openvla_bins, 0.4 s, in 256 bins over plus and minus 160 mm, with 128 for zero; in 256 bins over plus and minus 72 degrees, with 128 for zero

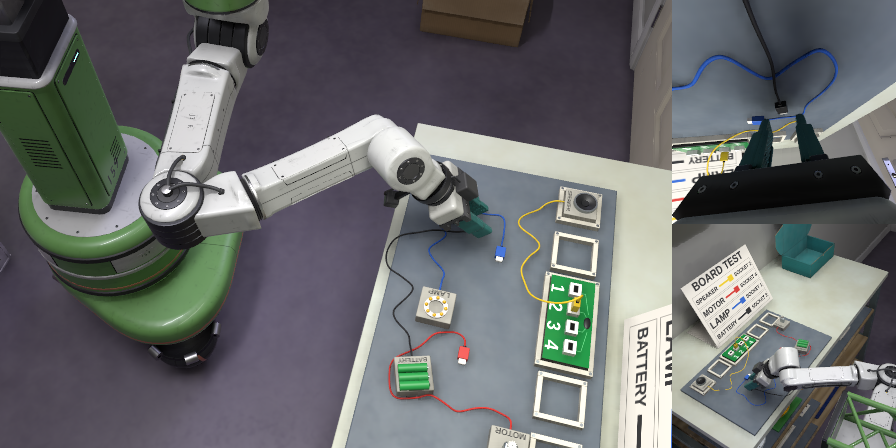R 242 -8 1220, 66 40 64, -2 -84 54, 34. Camera 1075, -2 -54 -84

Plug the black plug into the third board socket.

127 135 139 128 128 128 91
